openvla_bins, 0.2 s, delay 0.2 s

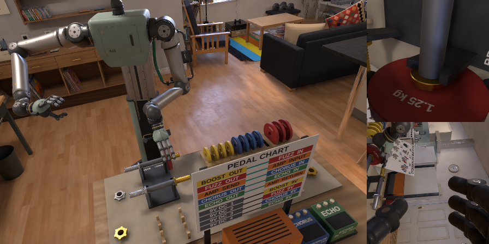R -591 -65 1210, 98 2 -22, -12 -81 -58, 45, tips 0 -32 145, 23 31 146, 0 31 146, -23 31 147. L -83 177 1264, 29 96 -1, -21 7 97, 116, tips 0 70 145, 23 -77 145, 0 -64 147, -23 -78 145. Base. Camera 980, -8 -81 -59

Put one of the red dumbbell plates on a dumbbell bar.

128 128 128 128 128 128 92 128 128 128 128 128 128 128 128 128 128 128 128 128 128 128 128 128 128 243 128 130 128 128 128 128 128 127 128 128 128 128 128 128 128
